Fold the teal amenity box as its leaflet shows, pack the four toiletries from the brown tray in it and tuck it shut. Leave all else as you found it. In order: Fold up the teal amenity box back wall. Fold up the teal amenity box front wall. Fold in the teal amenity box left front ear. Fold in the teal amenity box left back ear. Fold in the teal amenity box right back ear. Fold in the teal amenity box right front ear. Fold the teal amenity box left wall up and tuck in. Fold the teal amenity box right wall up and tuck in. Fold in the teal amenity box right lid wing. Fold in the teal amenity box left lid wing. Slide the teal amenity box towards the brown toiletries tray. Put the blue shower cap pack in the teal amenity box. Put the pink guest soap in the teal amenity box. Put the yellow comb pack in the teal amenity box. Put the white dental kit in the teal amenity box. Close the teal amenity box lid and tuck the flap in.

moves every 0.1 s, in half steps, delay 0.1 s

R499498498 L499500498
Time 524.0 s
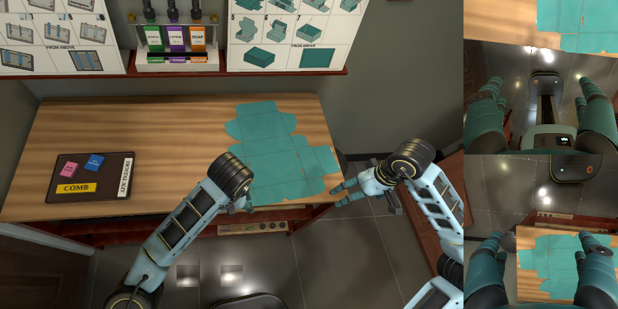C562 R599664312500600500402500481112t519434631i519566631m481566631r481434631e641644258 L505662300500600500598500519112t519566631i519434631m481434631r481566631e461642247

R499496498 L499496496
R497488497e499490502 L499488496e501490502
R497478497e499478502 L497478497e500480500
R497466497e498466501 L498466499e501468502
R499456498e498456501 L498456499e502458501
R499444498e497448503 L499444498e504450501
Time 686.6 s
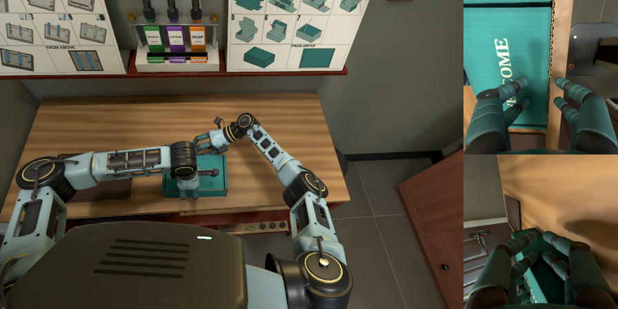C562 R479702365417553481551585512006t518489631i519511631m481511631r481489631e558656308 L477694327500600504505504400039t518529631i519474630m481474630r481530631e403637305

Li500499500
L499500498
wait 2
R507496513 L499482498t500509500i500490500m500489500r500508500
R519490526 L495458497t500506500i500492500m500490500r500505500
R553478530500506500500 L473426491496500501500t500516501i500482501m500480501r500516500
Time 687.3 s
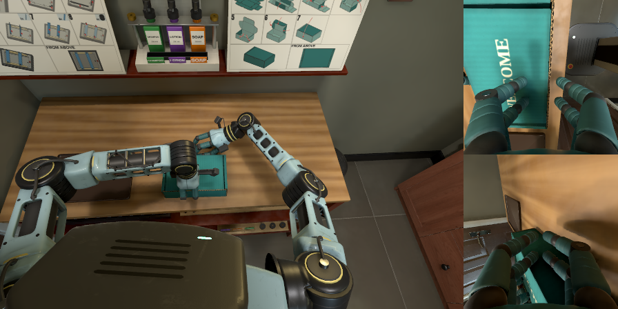C562 R479702366417553481551585512006t518489631i519511631m481511631r481489631e558656309 L477693327500600504505504400047t518533631i519470630m481470630r481533631e403637305

R587466523502514499500 L447404481t500513501i500484501m500484501r500514500
R612458517502520499500 L419400475494500502500t500511500m500488500
R620450510500522500500t500494500i500506500m500506500r500494500 L402410472494500502500
R618446502500528500500t500483500i500518500m500518500r500483500 L385426472
R614442495500536500500t500479500i500521500m500521500r500479500 L375440472e401466430
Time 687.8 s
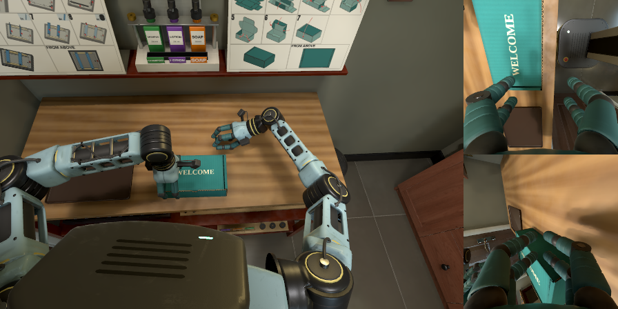C562 R503693371416553494553585504018t518482631i519517631m481516631r481483631e576652303 L460672322500600501505501400080t518548631i519453631m481452631r481547631e387628299

R611438482500542500500 L367454473
R607434468499544502500 L368464470
R602430455499544502500 L386478474
R594430449499542502500 L412488479
R576440451501534502500 L448496489
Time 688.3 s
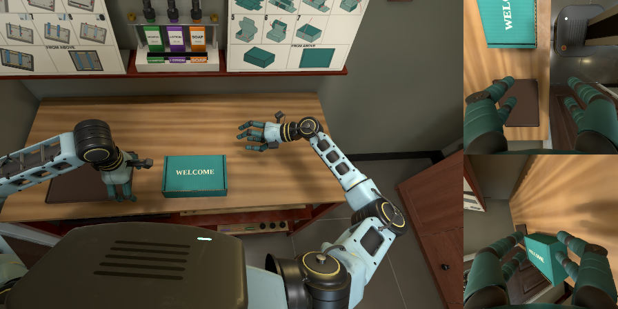C562 R525680366418553520552585488050t518467631i519532631m481532631r481467631e597646287 L435665317501600501505501400080t518548631i519452631m481452631r481548631e370624282

R555454459499526502500 L476498494
R531474475
R513488488498506501500 L498500499
hold
R499498498
